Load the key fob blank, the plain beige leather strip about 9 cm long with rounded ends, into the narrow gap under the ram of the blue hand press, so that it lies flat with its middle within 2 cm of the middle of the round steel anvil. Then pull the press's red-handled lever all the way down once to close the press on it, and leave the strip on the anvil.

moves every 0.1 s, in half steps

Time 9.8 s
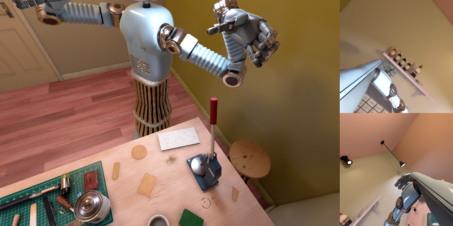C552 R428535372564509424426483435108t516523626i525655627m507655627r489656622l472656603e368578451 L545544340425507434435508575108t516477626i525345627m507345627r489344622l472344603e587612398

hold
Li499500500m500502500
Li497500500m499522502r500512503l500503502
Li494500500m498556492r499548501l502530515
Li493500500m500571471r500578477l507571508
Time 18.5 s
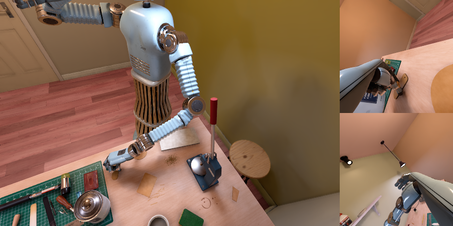C552 R428535372564509424426483435108t516523626i525655627m507655627r489656622l472656603e368578451 L446707315501591458600501505002t517430627i516392627m506431578r491437562l479438554e542644373

L496510522501490496500
L485510542502482499500t499497499r500499501
L477510556502474499500m501501496
L473510561501468498500
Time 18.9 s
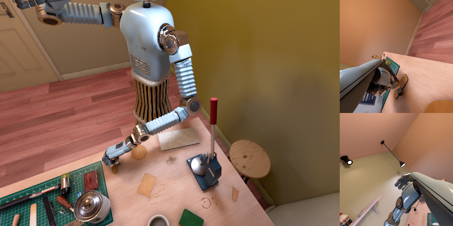C552 R429535372564509424426483435108t516523626i525655627m507655627r489656622l472656603e368578451 L444707322507591459598501518003t517431626i516393627m507431578r491437563l479439555e540653384

L473510563501466498500
L473510561501470498500
L477510556501474498500
L484508547501480498500
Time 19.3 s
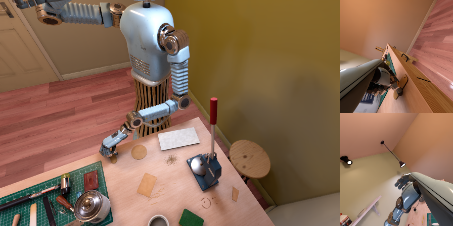C552 R428535372564509424426483435108t516523626i525655627m507655627r489656622l472656603e368578451 L437707336516591461591501541002t517431626i516393627m507431577r491436563l479439555e530667404

L487508538501486496500
L489508530502492499500
L493508523502496499500
L498508514
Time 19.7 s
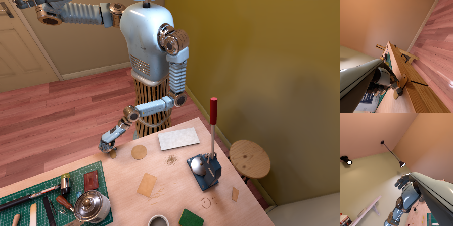C552 R428535372564509424426483435108t516523626i525655627m507655627r489656622l472656603e368578451 L435707342519591462589501545002t517431626i516393627m507431577r491436563l479439555e525670412

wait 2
Lt499495499i501506499m501501496r499500498l501500499
Lr499499497l500499498
L504502501i501507499l500499497
L504498501t499495499i501506499m500501497r500500498
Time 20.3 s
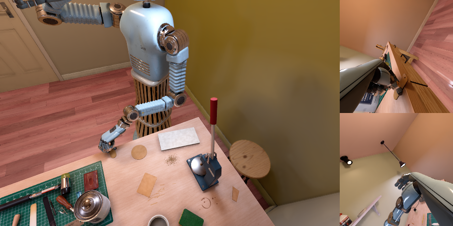C552 R428535372564509424426483435108t516523626i525655627m507655627r489656622l472656603e368578451 L435707342519591462589500545001t518430626i516395627m507431577r490436560l478438553e524670412

L502496501t499498500i501502500m500501498r500501502l501501501
L502496499t499503501i500494501m500501502r500500503l502502507
Lt498508501i499488501m500500504r500500509l502503507
Lt498508500m501499503r500499506l501500507
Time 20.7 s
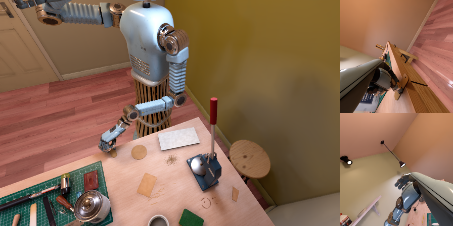C552 R428535372564509424426483435108t516523626i525655627m507655627r489656622l472656603e368578451 L435706342519591463589500545001t518429628i517391627m506433580r491437565l479440558e525670412

Lt497511500m501499502r500499505l501499505
Li500498500m500499501r500500503l501500502
Lt500502500r500500502l501500501
Lt501497498r500501502
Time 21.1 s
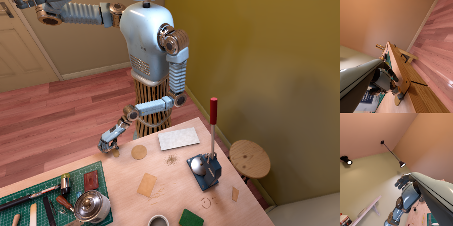C552 R428535372564509424426483435108t516523626i525655627m507655627r489656622l472656603e368578451 L435706342519591463589499545018t515442629i516385627m507430582r491436570l480440563e525670412

Lt501495496
hold
Lt500499499
L499500502t499508501i500495500
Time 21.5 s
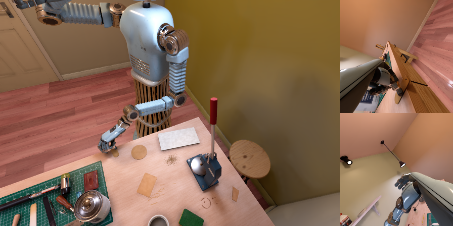C552 R428535372564509424426483435108t516523626i525655627m507655627r489656622l472656603e368578451 L435707342519591463589499545009t517433626i516385627m507430582r491437571l480440563e525670412

L495500509494500498500t499512501i500492500
L492498520491500495500e498504514
L488498534485502493500t499507500e500502513
L484500539482504490500e502502515
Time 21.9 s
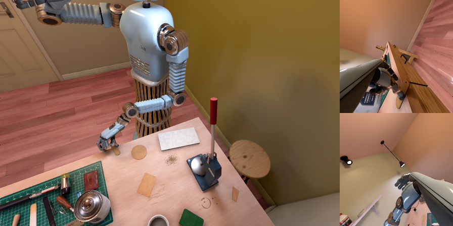C552 R428535372564509424426483435108t516523626i525655627m507655627r489656622l472656603e368578451 L433706346522587456589500545023t517443628i516377627m507431582r491437571l480440563e524670415

L486506533484504491500t499502500e498502512
L491512524487502494500e500502508
L496516513e502500501
L499516504496500499500e504498493
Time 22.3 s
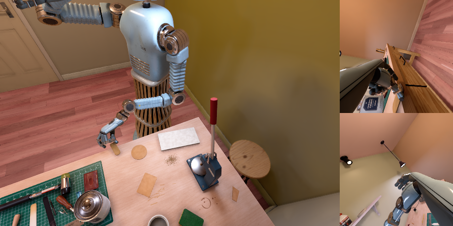C552 R428535372564509424426483435108t516523626i525655627m507655627r489656622l472656603e368578451 L431708351525582448590500543024t517444628i516377627m507431582r491437571l480440563e524671417

L500510500
hold
hold
L500496500
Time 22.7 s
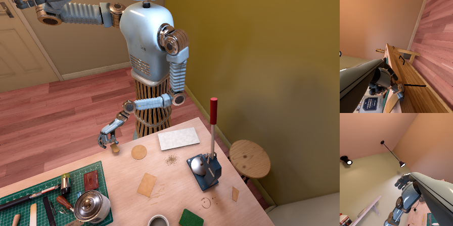C552 R428535372564509424426483435108t516523626i525655627m507655627r489656622l472656603e368578451 L431710351526581447590500543024t517444628i516377627m507431582r491437571l480440563e525670416

L500492500
L502492501
L504492501t499503500i500498500
L510488503
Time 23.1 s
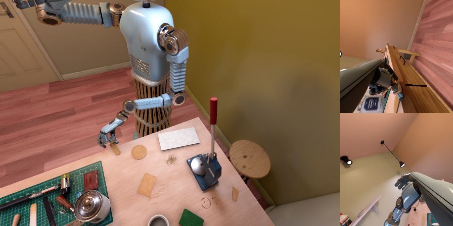C552 R428535372564509424426483435108t516523626i525655627m507655627r489656622l472656603e368578451 L432708351525581447590500543024t517445628i516376627m507431582r491437571l480440563e525670416

L513484506
L513486506
L511490505
L508496502
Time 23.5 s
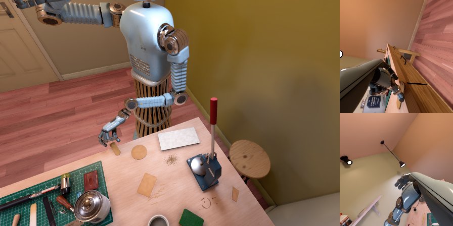C552 R428535372564509424426483435108t516523626i525655627m507655627r489656622l472656603e368578451 L434705353525581447590500543027t517446628i516375627m507431582r491437571l480440563e528670416

L502498501
hold
hold
L499500502500496500500
L499502502500492500500
